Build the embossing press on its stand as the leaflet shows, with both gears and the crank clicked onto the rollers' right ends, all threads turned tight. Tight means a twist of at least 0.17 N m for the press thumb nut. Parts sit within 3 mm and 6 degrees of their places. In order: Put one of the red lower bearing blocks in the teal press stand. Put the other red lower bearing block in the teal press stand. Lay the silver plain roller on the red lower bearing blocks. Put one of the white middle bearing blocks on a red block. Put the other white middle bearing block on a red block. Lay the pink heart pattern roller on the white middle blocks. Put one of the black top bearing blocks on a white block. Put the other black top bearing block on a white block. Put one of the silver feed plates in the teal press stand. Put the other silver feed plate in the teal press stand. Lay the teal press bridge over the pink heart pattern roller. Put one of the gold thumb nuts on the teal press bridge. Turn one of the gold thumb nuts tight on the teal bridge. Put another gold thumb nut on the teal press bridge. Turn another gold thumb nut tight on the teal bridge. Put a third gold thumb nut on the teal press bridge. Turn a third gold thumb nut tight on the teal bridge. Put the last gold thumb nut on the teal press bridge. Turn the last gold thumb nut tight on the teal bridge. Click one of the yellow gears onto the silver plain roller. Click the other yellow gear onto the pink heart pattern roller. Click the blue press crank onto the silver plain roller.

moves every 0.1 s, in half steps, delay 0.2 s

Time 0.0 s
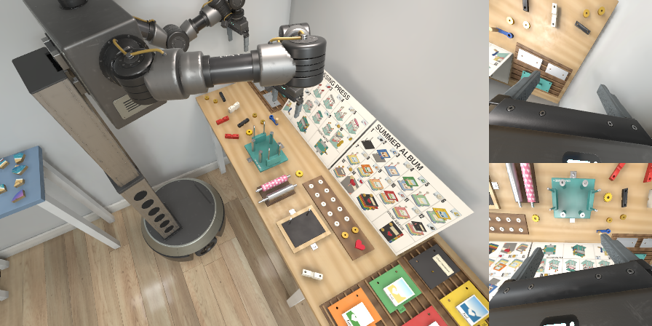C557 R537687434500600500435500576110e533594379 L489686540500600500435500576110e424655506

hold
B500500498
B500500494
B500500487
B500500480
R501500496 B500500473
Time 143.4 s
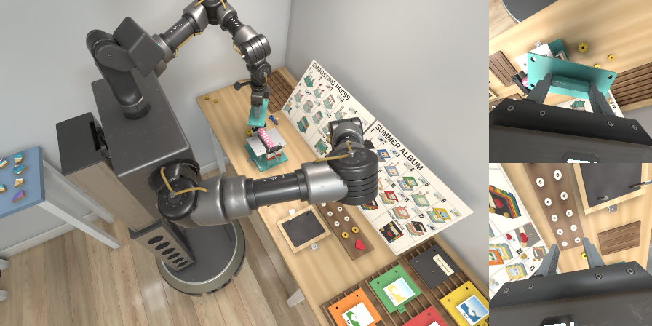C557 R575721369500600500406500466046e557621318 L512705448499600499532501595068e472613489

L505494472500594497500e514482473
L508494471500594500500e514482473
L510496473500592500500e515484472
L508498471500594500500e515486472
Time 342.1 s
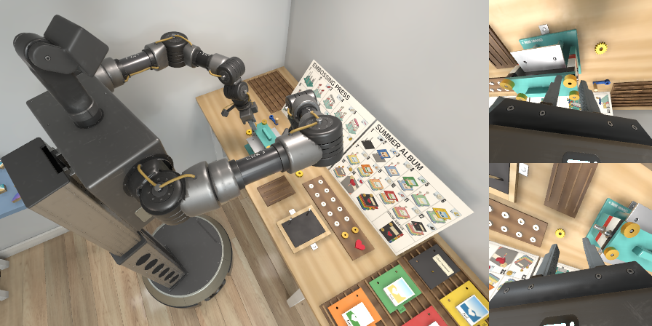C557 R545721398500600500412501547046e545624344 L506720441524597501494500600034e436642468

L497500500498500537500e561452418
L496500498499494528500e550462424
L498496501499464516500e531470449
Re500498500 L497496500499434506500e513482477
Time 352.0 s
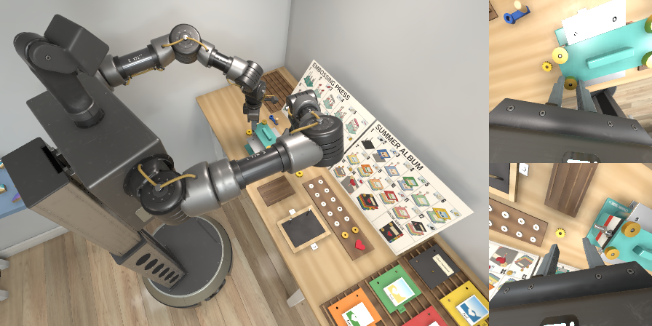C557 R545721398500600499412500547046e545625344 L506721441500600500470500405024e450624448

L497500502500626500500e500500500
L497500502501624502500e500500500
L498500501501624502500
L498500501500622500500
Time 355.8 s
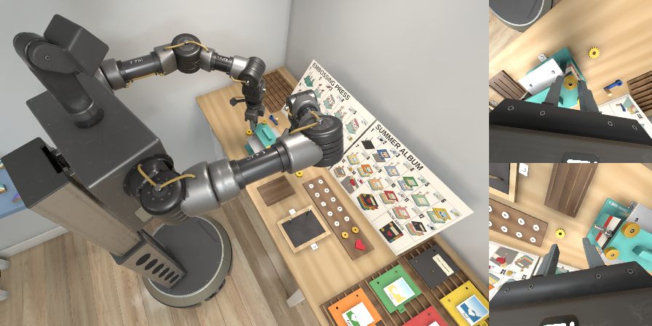C557 R546721398500600500412500547046e545624344 L506721441500600501511499599031e449633449

L500500500500424500500
L498500501500478500500
L497504500500544500500
L497504500500594500500
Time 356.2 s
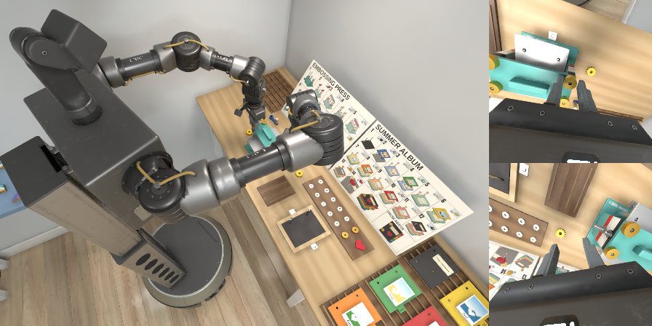C557 R546721398500600500412501547046e545623345 L506720441500600500448500585024e449633449

L497504500500618500500
L497504500501626502500e502470493
L498504501501628502500
L498504501501628502500
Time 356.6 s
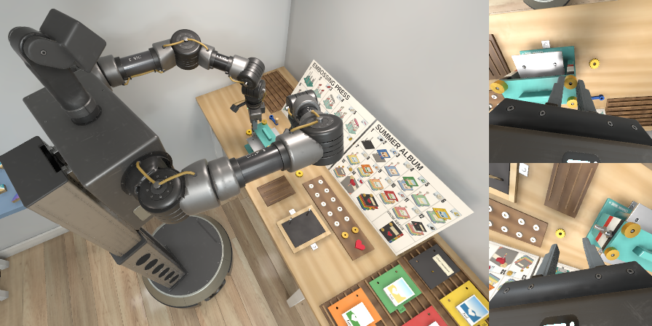C557 R546721398500600500412501547046e545624344 L506720441501600500508500600024e449628449

L498504501501626502500e502486493
L498504501501626502500e500496497
L498504501500626500500e500500500
L498504501500626500500e501500502
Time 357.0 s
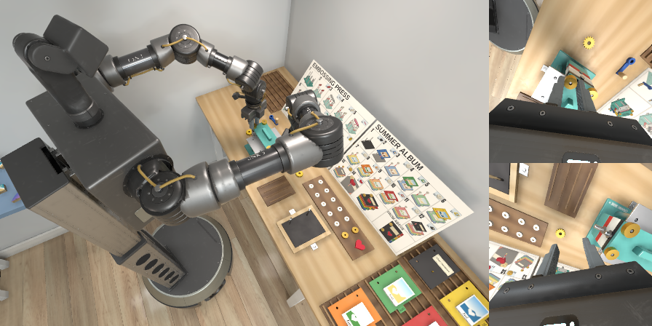C557 R545721398500600500412500547046e545625344 L506720441500600500582500557024e450625448

L498504501500626500500e503500500
L498504501500626500500e500504500
L498504501500624500500e498504501
L498504501500626500500e498504501
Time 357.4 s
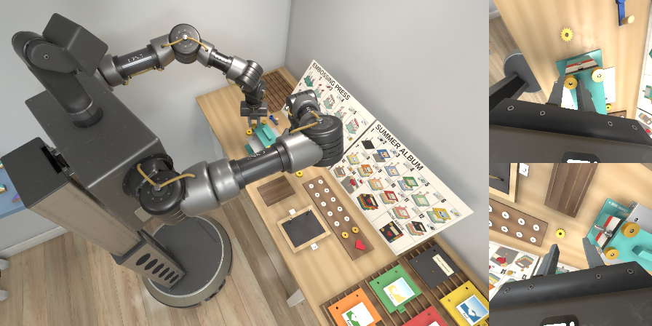C557 R546721398500600500412500547046e545624344 L506721441500600500596500473024e450624447

L498504501500622500500e501500502
L498504501500624500500e501504502
L498504501500624500500e500504500
L498504501500624500500e498504501
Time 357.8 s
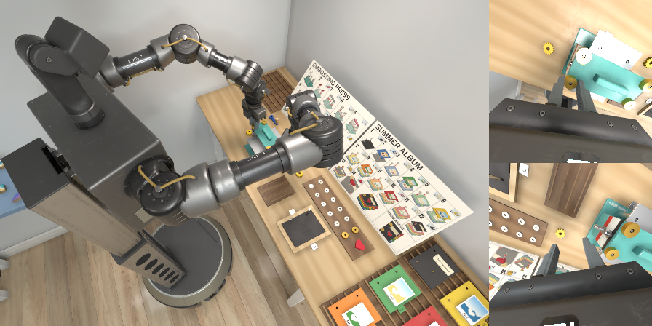C557 R546721398500600500412500547046e545624344 L506721441500600500530500405024e450624448

L498504501500624500500e500500500
L498504501500624500500e500500500
L500504500500626500500e502500499
L500504500500624500500e500504500
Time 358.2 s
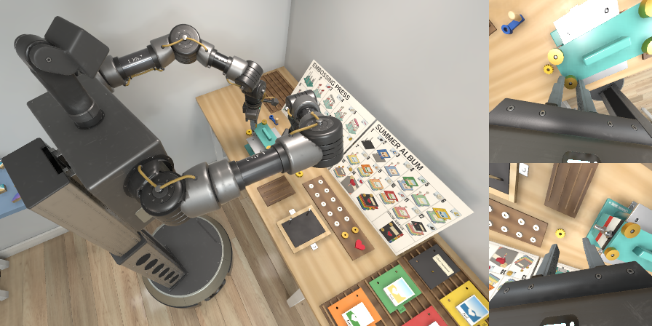C557 R546721398500600500412500547046e545624344 L506721441500600500456500410024e450624448

L500504500500622500500e500502500
L500504500500624500500
L500504500500624500500e502482493
L498504501500618500500
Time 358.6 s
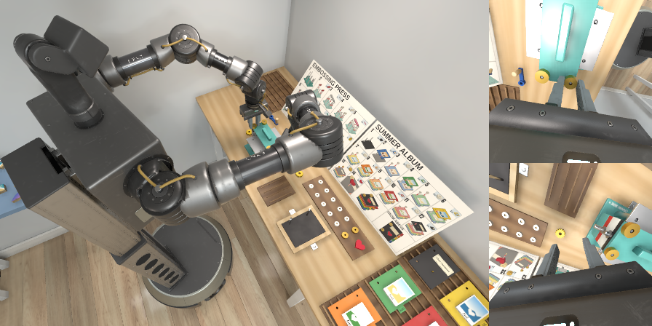C557 R545721398500600500412501547046e545625344 L506721441500600500403500476024e450624447

L497504500500576500500
hold
hold
hold
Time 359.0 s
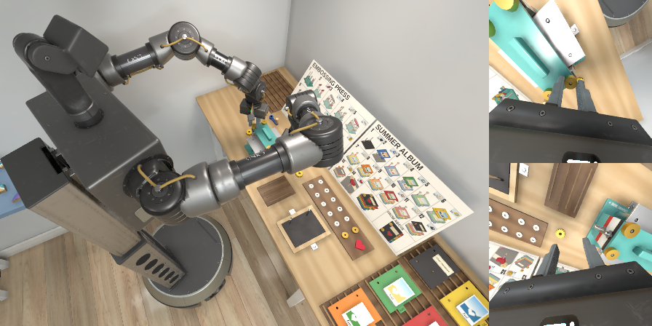C557 R546721398500600500412500547046e545624344 L506721441500600500409500542024e450620446

L497502500500500500510
L497502500500492500507
L497502500500454500500
L500502500500412500500
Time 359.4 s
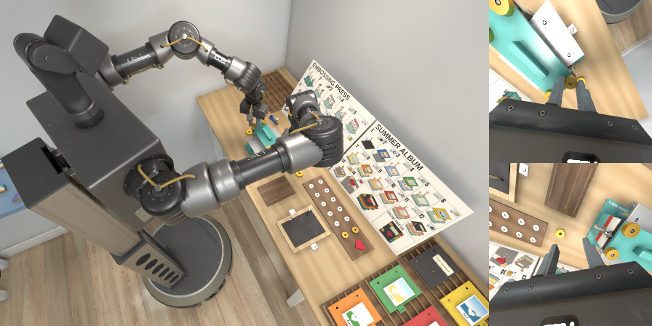C557 R546721398500600500412500547046e545624344 L506721441500600500409500541029e450620446

L500500500500388500500
L500500500500386500500
L500498500500384500500
L500500500500384500500
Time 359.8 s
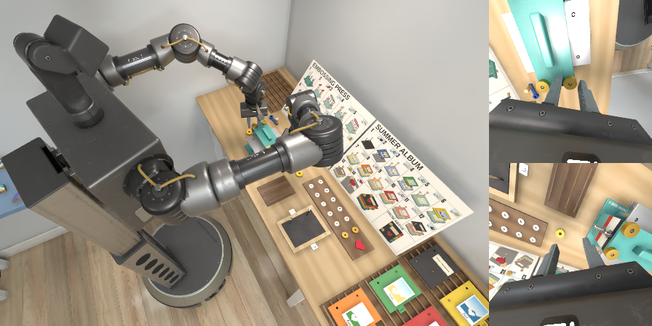C557 R546721398500600500412500547046e545624344 L506721441500600500404500473031e450625448

L499500498500384500500
L500500500500386500500
L500500500500384500500e500516503
L500500500500384500500e500506500
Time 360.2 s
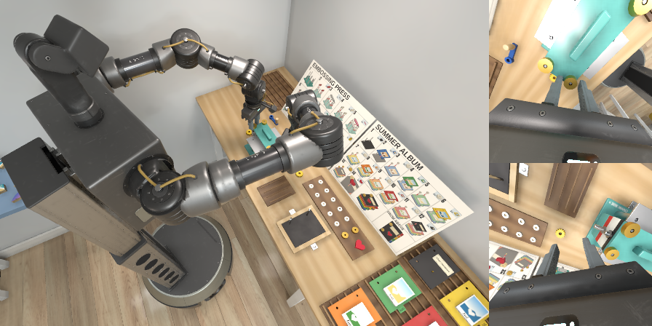C557 R546721398500600500412500547046e545624344 L506721441500600500454500411031e449631449

L500500500500386500500e500498500
L500500500500384500500e500500500
L498500501500384500500
L500498500500386500500e500498500
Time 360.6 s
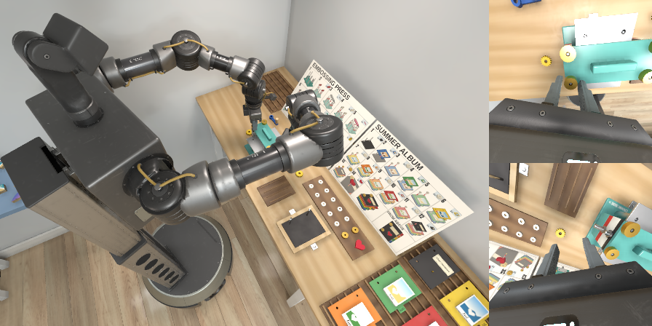C557 R545721398500600500412500547046e545625344 L506721441500600500534500406031e449632449

L498502501500386500500e500494497
Re500500500 L499500498500386500500e502494496
L499500498500386500500e500502500
L500500500500384500500e500502500
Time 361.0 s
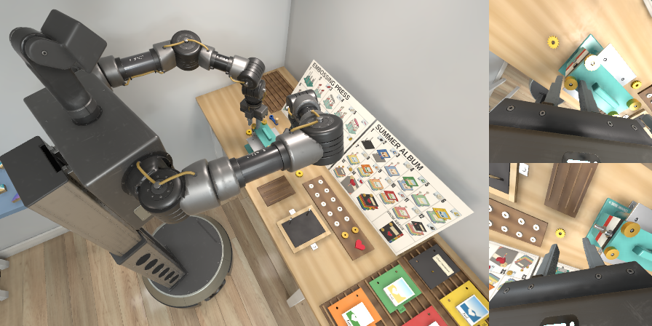C557 R545721398500600500412500547046e545623345 L506721441500600500595500469031e449631449

L500500500500384500500e500498500
L500498500500384500500e500498500
L497502500500384500500e500504500
L500498500500386500500e500500500
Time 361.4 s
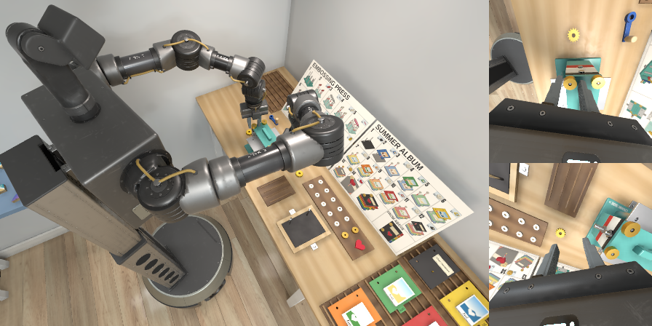C557 R546721398500600500412501547046e545624344 L506721441500600500592500540031e449632449

L500498500500384500500e500496500
L499502498498386501500e500502500
Re498494501 L501496502500384500500e500498500
L498500501500384500500
